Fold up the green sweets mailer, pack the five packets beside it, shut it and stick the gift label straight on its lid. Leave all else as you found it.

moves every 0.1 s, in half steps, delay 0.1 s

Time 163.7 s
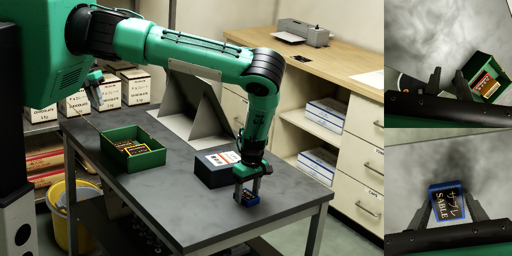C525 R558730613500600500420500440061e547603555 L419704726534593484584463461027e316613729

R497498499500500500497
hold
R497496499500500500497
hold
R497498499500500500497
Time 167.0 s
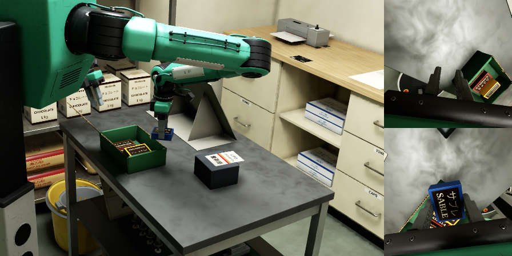C525 R484700664501600499492499400054e547608603 L419704726534593484584463461027e316612729

R398524580503444501497e438526629
R400526579503446501497e430522624
R398526580502446499500e421522618
R400526579500444500500e413524609
R421518563500456500497e430518579
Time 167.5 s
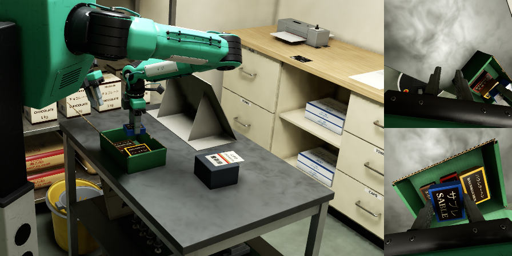C525 R457708685501600500541499409054e530615636 L419704726534593484584463461027e316612729

R460508530503478501497e463508538
Re492502507
hold
hold
hold
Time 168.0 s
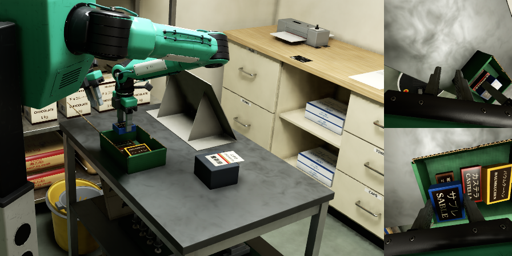C525 R450710692500600500555500416054e521617647 L419704726534593484584462461027e316612729

hold
R501500497
hold
hold
hold
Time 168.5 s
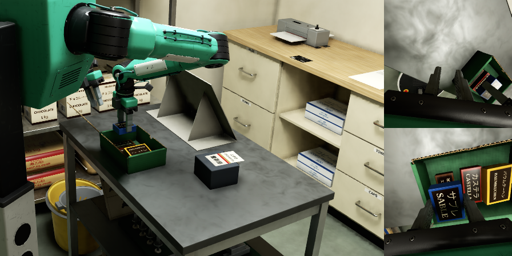C525 R450710692500600500554500416054e522617646 L419704726534593484584462461027e316612729

hold
R490530497500506500500
R484560498500512500500
R486572497500510500500
R495558498
